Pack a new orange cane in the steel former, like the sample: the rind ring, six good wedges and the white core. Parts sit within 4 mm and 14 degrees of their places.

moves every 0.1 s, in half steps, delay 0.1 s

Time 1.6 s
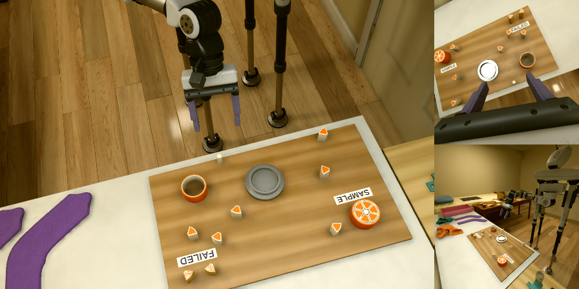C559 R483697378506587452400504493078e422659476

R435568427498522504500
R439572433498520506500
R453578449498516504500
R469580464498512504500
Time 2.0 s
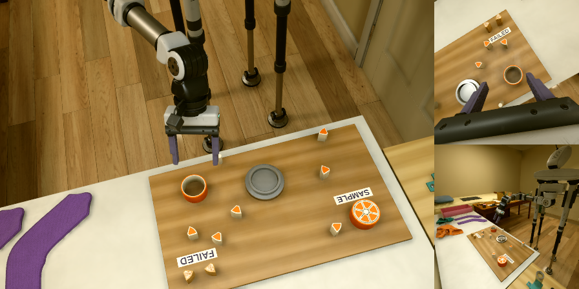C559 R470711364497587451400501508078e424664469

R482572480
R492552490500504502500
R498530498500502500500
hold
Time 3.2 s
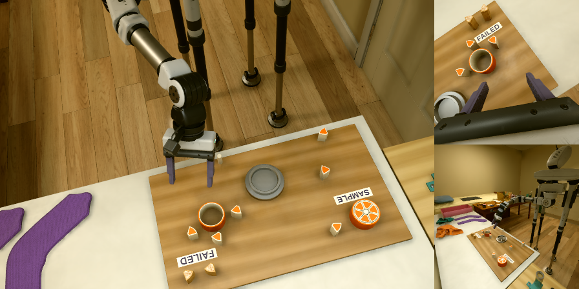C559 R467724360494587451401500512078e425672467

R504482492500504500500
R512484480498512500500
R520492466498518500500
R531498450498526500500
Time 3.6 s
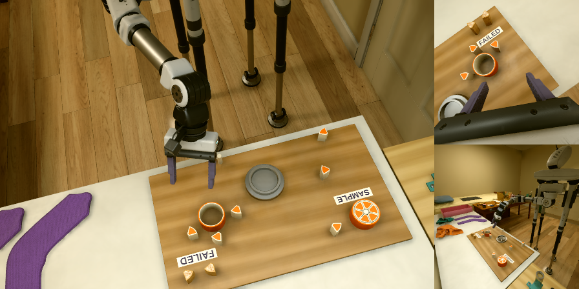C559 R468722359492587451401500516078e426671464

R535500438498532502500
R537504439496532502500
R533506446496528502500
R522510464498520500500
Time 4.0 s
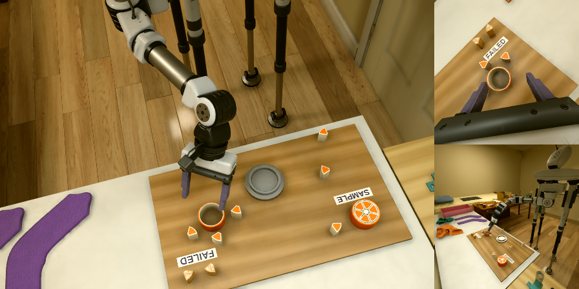C559 R476722346481586453407500537078e433670449

R512514480498512500500
R504512494
hold
hold
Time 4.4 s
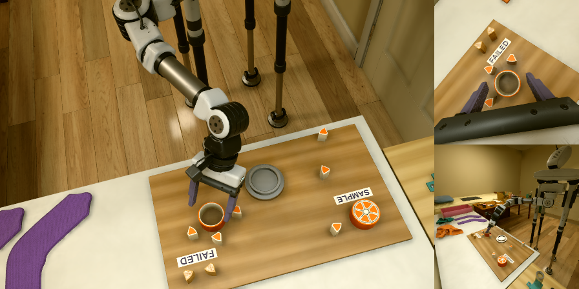C559 R478724342477585453410500544078e438672443

R500508498
R500516498
R502528498
R502532498
R502530498
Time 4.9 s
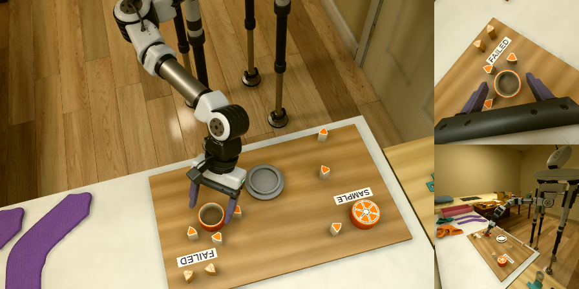C559 R478727342477585453410500544078e438673442

R500522500
R500512500
hold
R500500500
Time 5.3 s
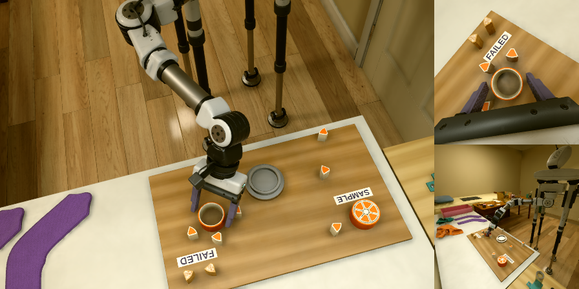C559 R478732342477585453410500544078e439676442

R500500500500500500481
hold
R500500500
hold
hold
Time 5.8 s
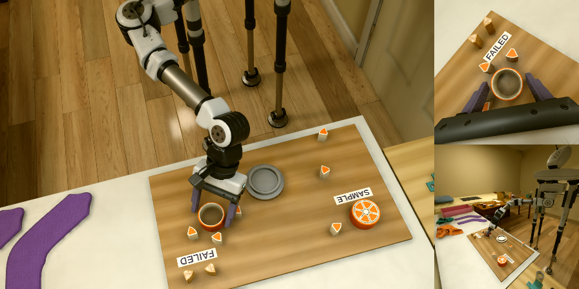C559 R478732342477585453410500544068e439676442

hold
R500498500
R500488500
R500474500
R504452502500498500500
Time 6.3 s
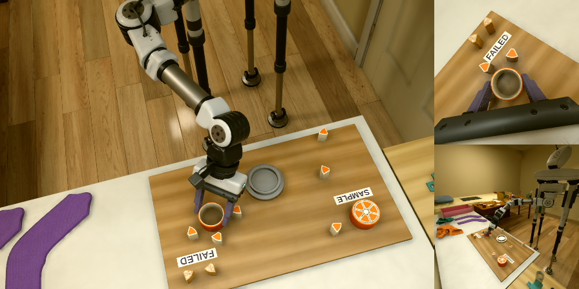C559 R478731342477585453410500544061e439675442

R512438508500496500500
R532444520500488500500
R551466537500478500500
R573484549500470500500
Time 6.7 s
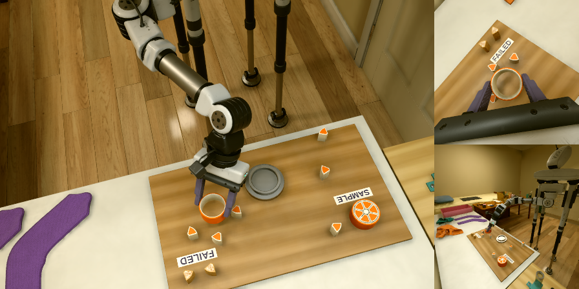C559 R480722343478585453409500542061e438670443

R585496559500464500500
R593500563502462500500
R589504563502462500500
R577510553500468500500
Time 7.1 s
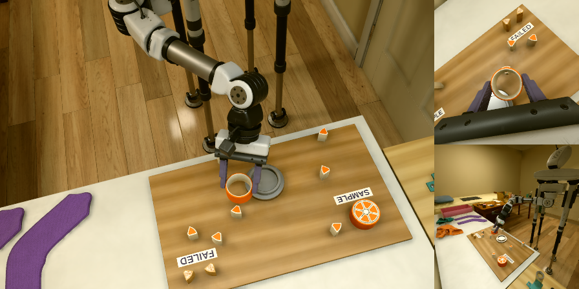C559 R497719355490585449402500518061e436669446

R561520543500474500500
R538526525500484500500
R516528512
R504520504502498498500
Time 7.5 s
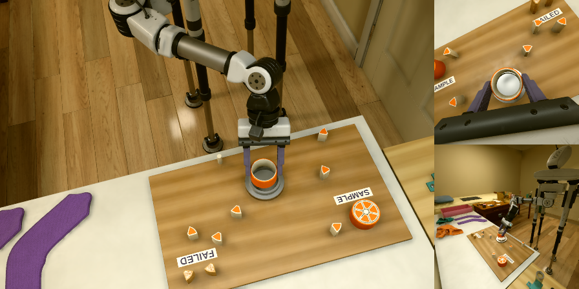C559 R510722364499585448400499500061e436671446

hold
hold
hold
R500504500
R498508498
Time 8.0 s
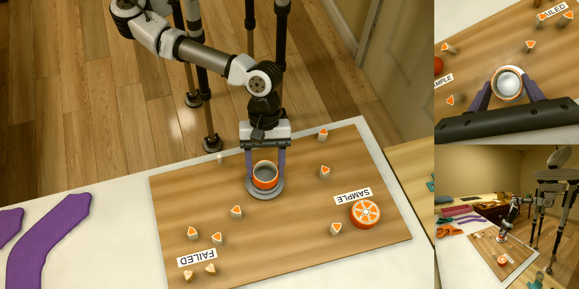C559 R510725365501586448400500499061e436673446

R498514498
R498516500
R500518502
R500518500
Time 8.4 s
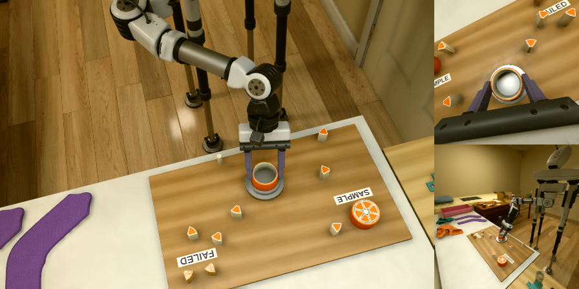C559 R510727365501586448400500499061e436674446

hold
hold
hold
R500502500500500500515
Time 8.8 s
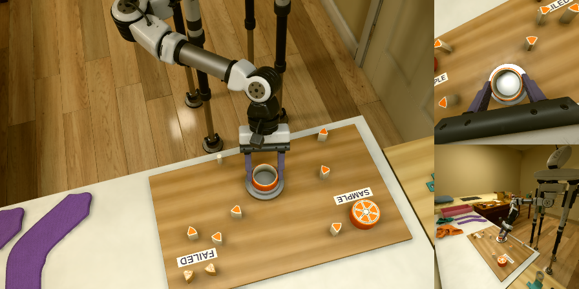C559 R510729365501586448400500499061e436675446

hold
hold
hold
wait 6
R500492500
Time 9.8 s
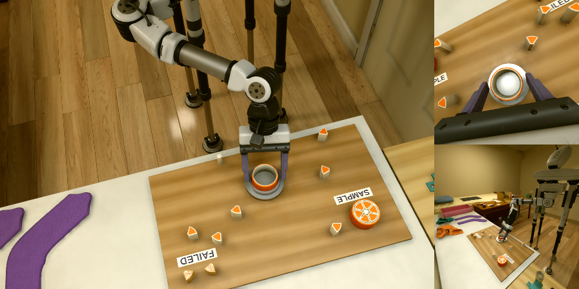C559 R510729365501586448400500499076e436675446

R500480500
R498466498500502500460
R498458496500504500460
R494466490500510500460
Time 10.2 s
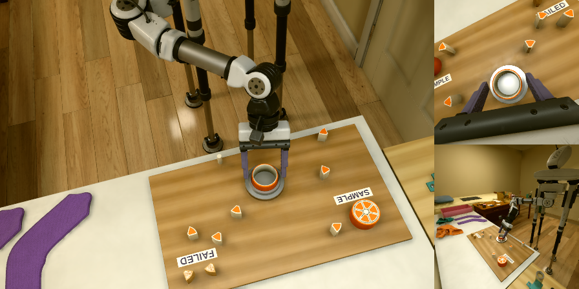C559 R510725364500586448400500500076e436673446

R486482484500518500500
R478496474500526500500
R472500468500534500468
R470502466500538500500
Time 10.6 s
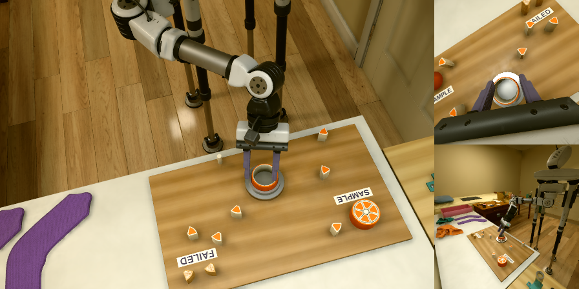C559 R507721360493586449401500514043e437671444

R468502466500540502500
R471502464500540502500
R471502464500540500500
R468502466500540500500
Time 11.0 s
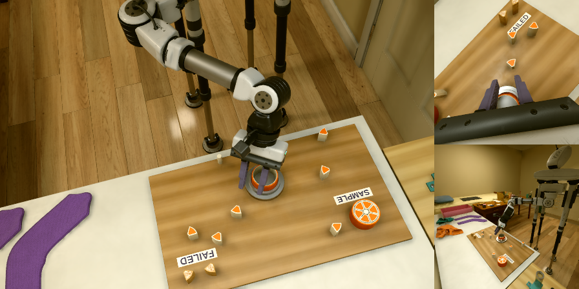C559 R501722353479586453409500541033e442671438

R468502466500540500500
R472502468500536500500
R476504472500532500500
R480508480500526502500
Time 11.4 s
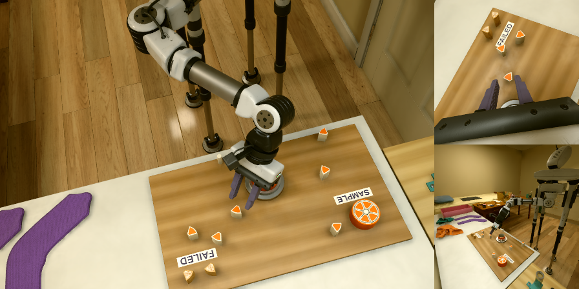C559 R496722347469586460421500561033e448671432

R488514486500516502500
R494514494500508500500
R498508498
hold
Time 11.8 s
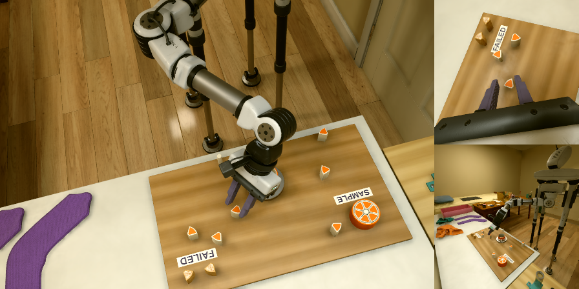C559 R493725344464586465430499571033e451672429

hold
hold
R500508500
R500516500
R498520500
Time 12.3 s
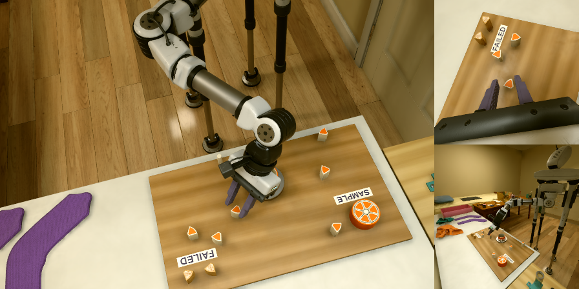C559 R493726344464586464430500571033e451673429

R498518500
R498512500
hold
hold
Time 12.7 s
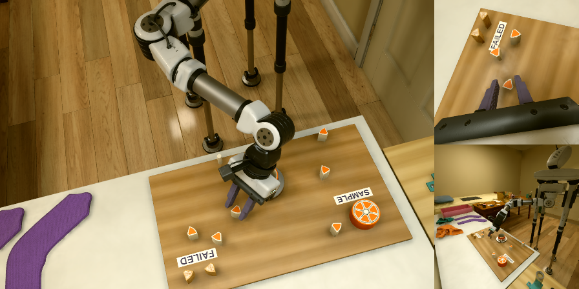C559 R492729344464586464430500571033e451675430

R500500500498500500487
hold
R500500500500500500500
hold
R502498500500500500497
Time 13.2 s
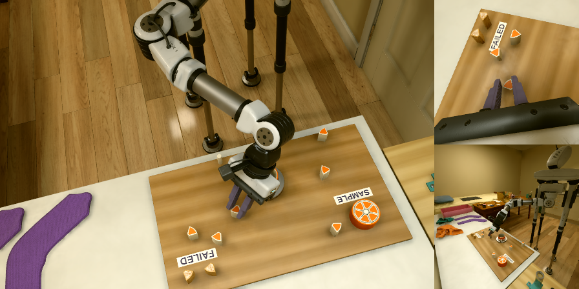C559 R492729344464586464430500571022e451675430

R500488500
R500472500
R500450500
R502434502500498500500
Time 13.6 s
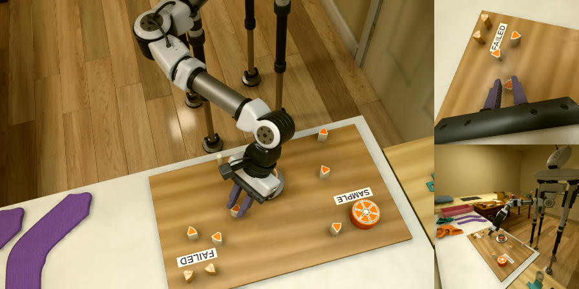C559 R492726344464586464430500571021e451673430

R506438504500492500500
R512456508500484500500
R518478514502474500500
R524492518502466500500
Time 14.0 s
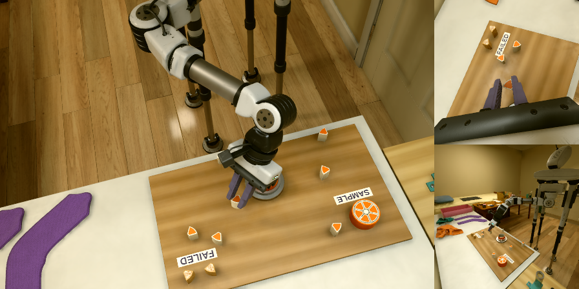C559 R494715345466586462426500567021e450668430

R526498520500464500500
R530500520500462500500
R530500522500462500500
R530500522500460500500
